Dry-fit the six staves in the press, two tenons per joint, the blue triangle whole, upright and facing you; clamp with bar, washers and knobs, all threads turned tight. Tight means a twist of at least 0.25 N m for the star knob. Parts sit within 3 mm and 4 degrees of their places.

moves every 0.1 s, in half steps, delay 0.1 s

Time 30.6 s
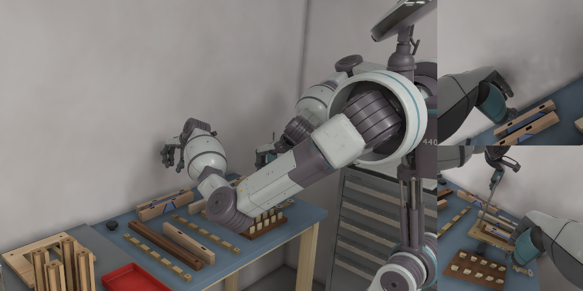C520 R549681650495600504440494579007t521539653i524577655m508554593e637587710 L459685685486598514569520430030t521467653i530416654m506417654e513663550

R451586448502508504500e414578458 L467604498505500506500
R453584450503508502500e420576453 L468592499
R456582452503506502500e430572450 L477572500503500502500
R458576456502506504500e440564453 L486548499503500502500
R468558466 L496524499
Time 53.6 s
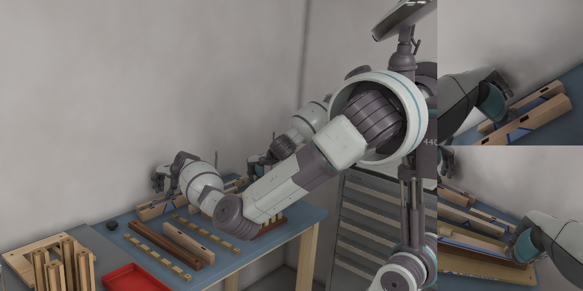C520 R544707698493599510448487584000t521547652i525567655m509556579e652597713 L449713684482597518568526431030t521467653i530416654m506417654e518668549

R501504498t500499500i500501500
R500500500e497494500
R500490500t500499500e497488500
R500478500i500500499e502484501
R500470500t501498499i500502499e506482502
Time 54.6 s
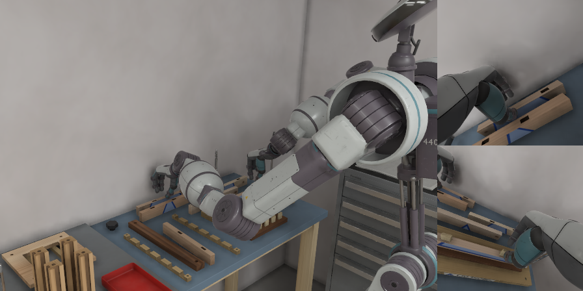C520 R545700697493599510448488584005t521539653i524576655m509553585e653592713 L449713684482597518568526431030t521467653i530416654m506417654e518668549

Rt501508500i504496500m500500501
Rt503518497i505480493m500499499
Ri505481493
hold
hold
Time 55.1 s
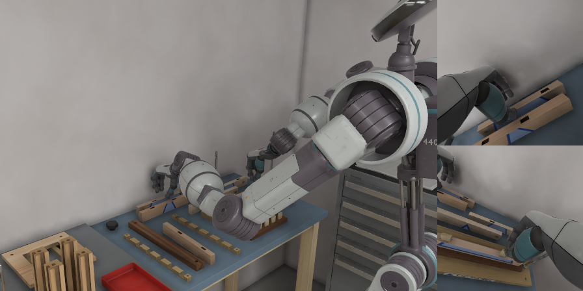C520 R544700697493599510448488584000t523550652i530565651m509553588e653592713 L449712684482597518568526431030t521467653i530416654m506417654e518668549

hold
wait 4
R505510504
R508518506
R509524504
R504524501
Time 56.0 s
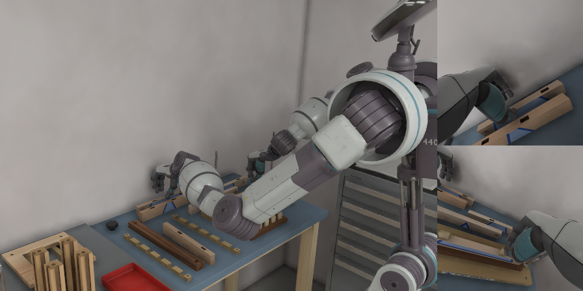C520 R545703698493599510448488584000t523550652i530565651m509553588e654593713 L449713684482597518568526431030t521467653i530416654m506417654e518668549

R503526500i499492496
R504532498i499485493e491514498
R504534501i499479489e491512498
R503530502i499478487
R504528501t502514495i499478487
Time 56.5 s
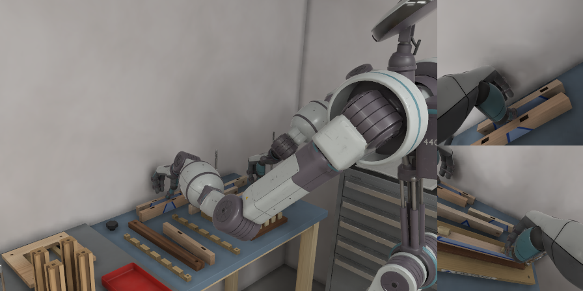C520 R546706698492599510448487584000t522549653i530563650m509553588e653595713 L449713684482597518568526431030t521467653i530416654m506417654e518668549

Rt505521491i500478486
Rt507528488
Rt509534484i499478487
Rt510535483 L496500505
Rt510532484i498478487 L497510508
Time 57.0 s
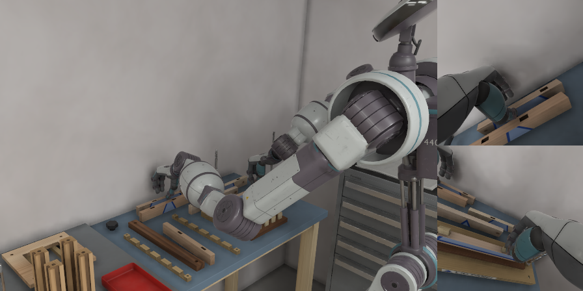C520 R546706698492599511448487584000t521557650i531565650m509553588e653596713 L450713684482597518568526431030t521467653i530416654m506417654e518668549

Rt511530486i498484492 L497522510502498501500
R500528503t511526488i497489495 L497530508
Rt509516494i497490497 L498530506500500500500
Rt507504498i498488496 L496520505
Rt508499499 Lt500502500
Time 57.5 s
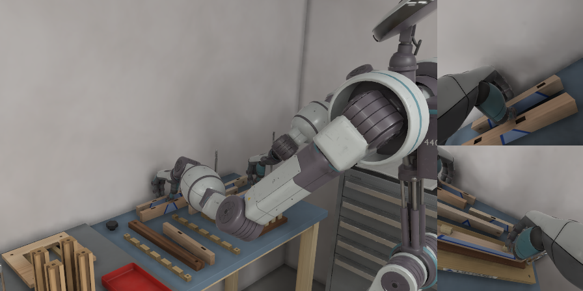C520 R546706697492599511448487584000t520562649i531570652m509553588e653596713 L450718685482596519568526432029t521466653i530416654m506417654e520670550

Rt509495500 Lt500502501
Rt510494501 Lt500503501
Rt511496501i498487495 Lt500504501
Rt510502500i498480491 L499510502
Rt508508499i498479489 L498514499t500504501
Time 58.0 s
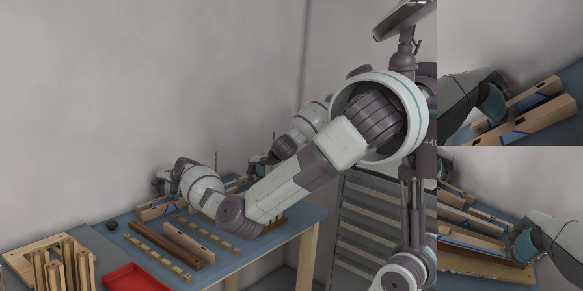C520 R546707698492599510448487584000t526548651i530565651m509553588e653596713 L450719685482597518568526431030t521467653i530416654m506417654e520669551

Rt507511498i500478488
Rt505513497i499478486 Lt501500500
Rt505513497 Lt500498499
Ri501480488
hold
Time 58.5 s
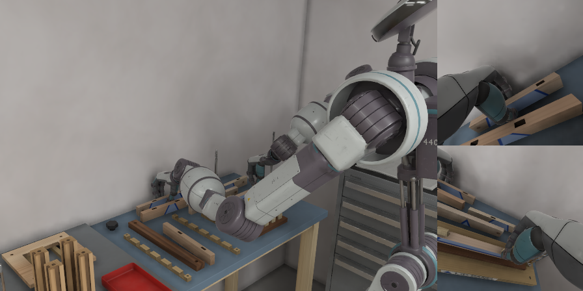C520 R545707699492599510448487584000t528539655i529559647m509553588e653596713 L449720684482596519568526431031t521468653i530416654m506417654e520670550

L502502501
L502504501
hold
L502504501
hold
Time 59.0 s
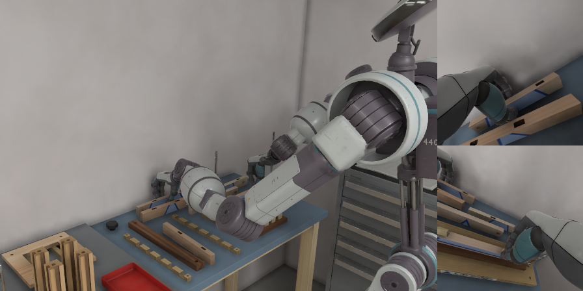C520 R545707699492599510448487584000t529538655i529558647m509553588e653596713 L450720685482596519568526431030t521467653i530416654m506417654e520670550

hold
hold
Rt502508498i500499500 Lt500498500i500503500m500503500
Rt499500500i500499500 Lt500494500i500506500m500506500
Rt500499500i500501500 Lt500491500i500509500
Lt500497500i500505500m500504500
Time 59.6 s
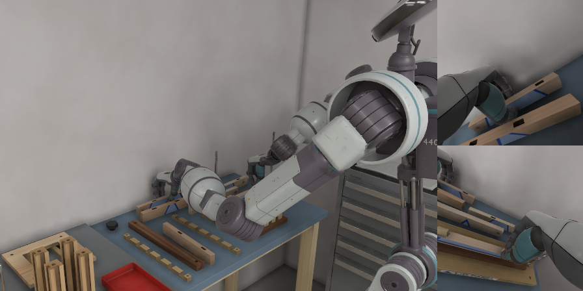C520 R545707698492599510448487584000t528538655i529559648m509553588e653596713 L450720685482596519568526431026t521465653i530419654m506419654e521670550

Rt501499500 L499502502t500497500i500505500m500504500
Rt501498500i500499500 Lt501496499i500503499m500501500
Rt500497500i500497499 Lt502483495i500511496m500504498
Ri500496498 Lt503472489i500517493m501507496
R504502495 L501492498t503470488i500519493m501509496
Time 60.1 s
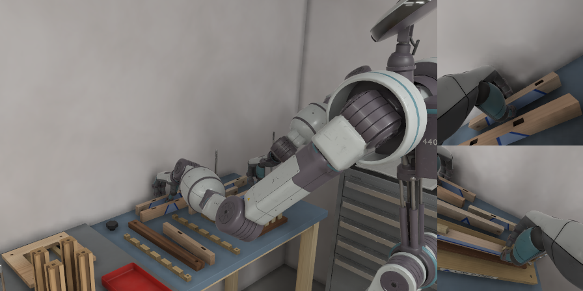C520 R546709699493599510448488584004t528535656i529565649m509553588e653597713 L449720685482596519568526431015t521460653i530425654m506424654e520670550

R502500497i500495497 L502476501t503470489i499519493
R502496497i500494497 L502450501m500510497
R502492497i500493497 L506428499e479484492
R504490495i500494497 L511410496m500510496e476482489
R504492495i500494497 L519402492498500499500t504473490i500519493m500509496e477482488
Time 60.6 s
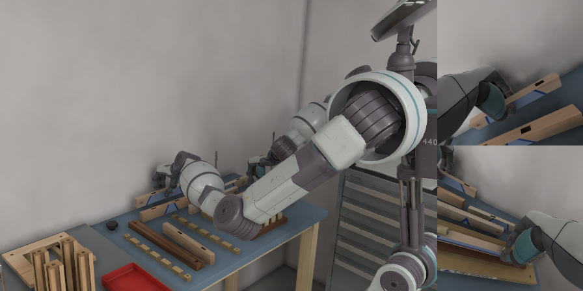C520 R546708699493599510448488584004t528534655i529564649m509553588e653596713 L450710685481596519568527432013t521458652i529426654m506424654e518668549

R504496498 L530398487497500498500t503474490i500518493
L538398486496500495500t503475491i500517494m501508497
R503496500 L542398487t503476491i499516494
R502490497 L544396485495500496500m501507497
R512480491498500499500 L544394485495500496500e478476506
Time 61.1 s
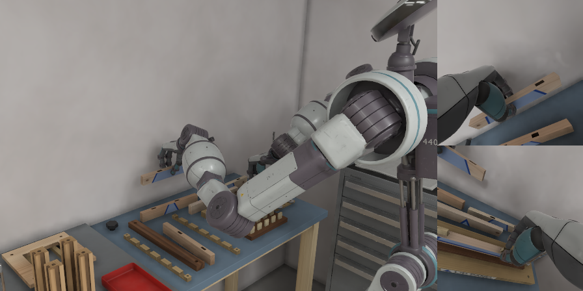C520 R546706698493599510447488584002t528534655i529561647m509553588e654595713 L458683682483597518569525431013t521459653i530426654m506424654e513664546

R526470485t498501499i499508504m500500502 L541394486e476472509
R549472474497498498500t495501499i497515507m500501503e542478507 L541396486495500496500
R573480462495498496500t494502498i496516507m500501504e558482506 L544396485495500496500
R590484460494498495500t496502499i497511505e572484504 L545392486496500495500
R599488464494498495500t498502499i498506502e583486502 L544394485496500495500
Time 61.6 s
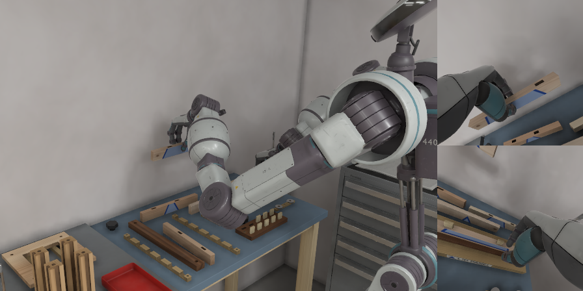C520 R556699693494599508447490584007t524535654i526572652m509554591e662591714 L469656678485598515569521431013t521459652i529426654m506424654e508658549

R599486484494496495500t499502500m500500501e600488497 L544394485495500496500
R597482508494496495500i499501500e627500490 L542396487495500496500
R594476531494498495500t499501500e639496482 L548402489495500496500
R592476541494498495500e631484476 L562418491495500496500
R574478538492498497500e606478475 L578440493495500496500
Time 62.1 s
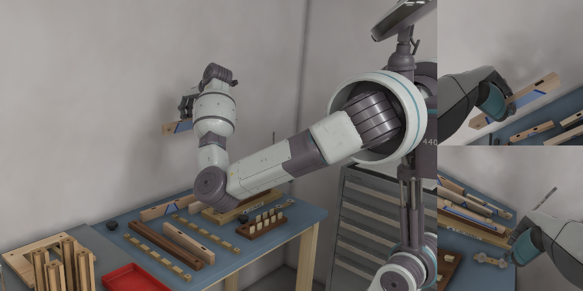C520 R581694691498600503444496583007t522538654i524578654m509554592e691589713 L480629674488598513570518430013t521459652i529426654m506424654e503648557

R554484525e576484479 L594468498
R529492514 L606490502495500496500
R511498508500500497500 L610498503495500496500
L614498505495500496500
L616500505495500496500e531502546
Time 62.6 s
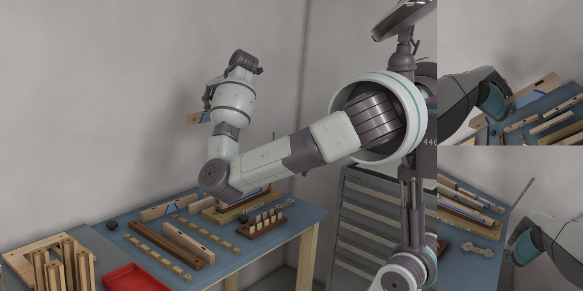C520 R594691697500600500443500582007t521538654i524578655m509554592e709586709 L505620673490599510570514430013t521459652i529426654m506424654e507647568

R500500500 L618500506e508478536
L619496504498502496500e463428520
L610506503496502495500e444404511
L593516502496500495500e459414514
L570538507496500495500e473438510
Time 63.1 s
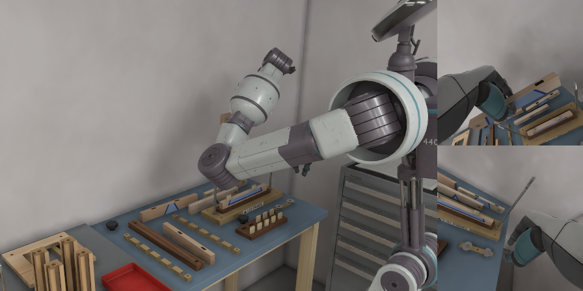C520 R594691698500600500443500582007t521538654i524578655m509554592e709586709 L535620674492599508570512429013t521459652i529426654m506424654e504636575

L539564514496500495500e470450490
L510588517496500495500e466460472
L490602520498500493500e478494466
L480614520498500493500e495532466
L477616520496500495500e506550469
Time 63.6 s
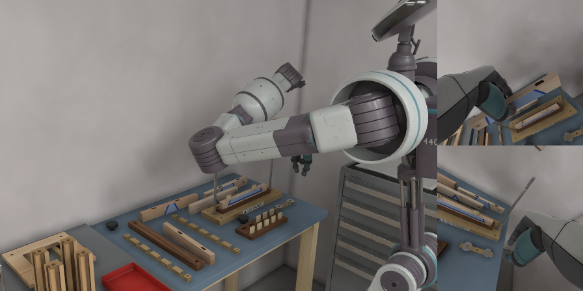C520 R594691698500600500443500582007t521538654i524578655m509554592e708585709 L544638677494600505570507429013t521459652i529426654m506424654e497625572

L479612522498500496500e509548472
L482614521e512546474
L480616520500500497500e514546475
L478616519498500496500e518550479
L478614519e527558480
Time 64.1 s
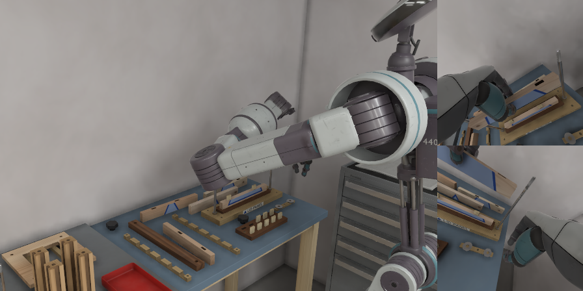C520 R594691698500600500443500582007t521538654i524578655m509554592e709586709 L539667682498600502571503429013t521459652i529426654m506424654e500636566

L480608520500500497500
L482590517
L489566512500500500500
L495540506500500500500
L498516503
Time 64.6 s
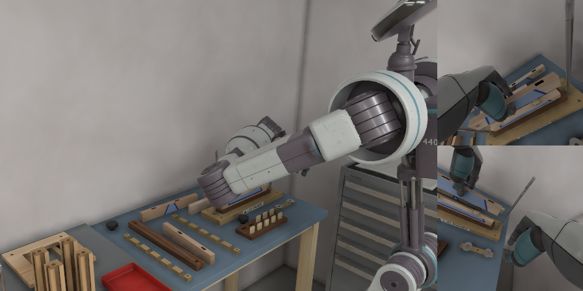C520 R594691698500600500443500582007t521538654i524578655m509554592e708585709 L535692686500600500571500429013t521459652i529426654m506424654e505648563

hold
hold
hold
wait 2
L498498499
hold
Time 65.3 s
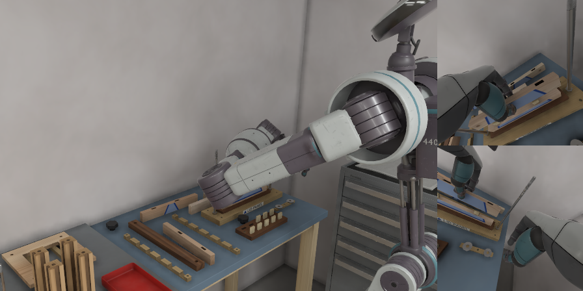C520 R594691698500600500443500582007t521538654i524578655m509554592e708585709 L535694687500600500571500429013t521459652i529426654m506424654e506648562

hold
hold
L500506500503500502500
L501512498508500506500
L504522495510500510500e501512486
L504524495512500511500e501512486
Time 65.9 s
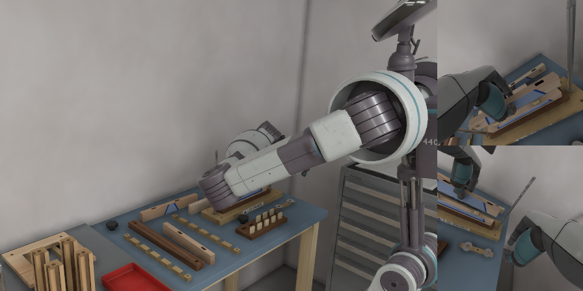C520 R594691698500600500443500582007t521538654i524578655m509554592e708585709 L534695687498600503571503429013t521459652i529426654m506424654e506649561

L501522496510498510500
L500518497505498506500
L500518500
L500520500
L500524500
